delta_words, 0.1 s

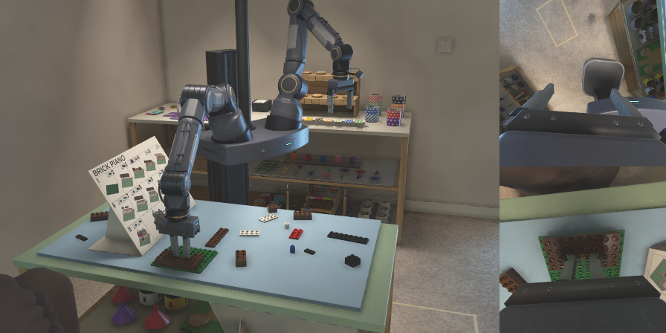R -220 682 1274, 0 100 0, -94 0 33, 24. L 363 402 1987, 0 100 0, -76 0 -65, 110. Base. Camera 719, -1 31 95, 100 3 0

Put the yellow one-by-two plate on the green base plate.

R right 1 up 1 tipaway 0 open 15 L right 0 B500500500
